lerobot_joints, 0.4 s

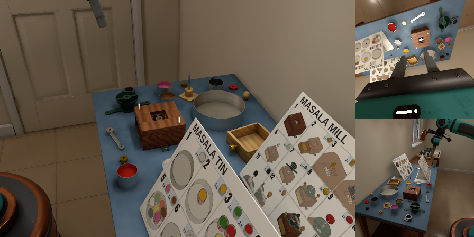R joints 22 -10 86 3 90 -13, 547 -185 431, 24 -4 -97, 15 99 0, 45. Camera 364 -1056 747, 34 74 -58, 91 -41 1
{"j1.pos": 22.2, "j2.pos": -9.6, "j3.pos": 85.6, "j4.pos": 3.2, "j5.pos": 90.5, "j6.pos": -13.0, "grip.pos": 41}

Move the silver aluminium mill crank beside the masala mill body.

{"j1.pos": 16.2, "j2.pos": -17.2, "j3.pos": 104.7, "j4.pos": -2.9, "j5.pos": 67.4, "j6.pos": 7.0, "grip.pos": 41}
